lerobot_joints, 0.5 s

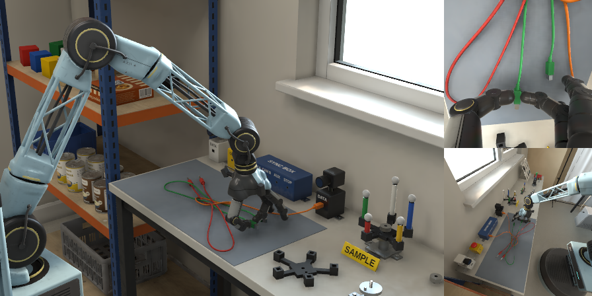R joints 11 23 -17 109 14 42 -30, 647 -257 771, 15 -1 -99, 98 -12 15, 8, tips 0 -18 157, 30 95 176, 0 14 159, -30 95 176. Torso joints 228. Camera -642 -1431 1688, 66 66 -37, 71 -71 0
{"j1.pos": 11.3, "j2.pos": 22.7, "j3.pos": -16.8, "j4.pos": 109.0, "j5.pos": 14.5, "j6.pos": 42.1, "j7.pos": -29.6, "grip.pos": 5, "thumb_x.pos": 0.0, "thumb_y.pos": -17.9, "thumb_z.pos": 157.1, "index_x.pos": 30.3, "index_y.pos": 94.8, "index_z.pos": 176.4, "middle_x.pos": 0.0, "middle_y.pos": 13.6, "middle_z.pos": 159.0, "ring_x.pos": -30.3, "ring_y.pos": 94.9, "ring_z.pos": 176.0, "t1.pos": 227.9}

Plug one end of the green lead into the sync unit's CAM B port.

{"j1.pos": 12.4, "j2.pos": 23.6, "j3.pos": -17.6, "j4.pos": 110.9, "j5.pos": 15.1, "j6.pos": 39.5, "j7.pos": -28.7, "grip.pos": 0, "thumb_x.pos": 0.0, "thumb_y.pos": -13.9, "thumb_z.pos": 155.1, "index_x.pos": 30.3, "index_y.pos": 94.4, "index_z.pos": 176.7, "middle_x.pos": 0.0, "middle_y.pos": 6.9, "middle_z.pos": 155.9, "ring_x.pos": -30.3, "ring_y.pos": 94.9, "ring_z.pos": 176.0, "t1.pos": 227.9}
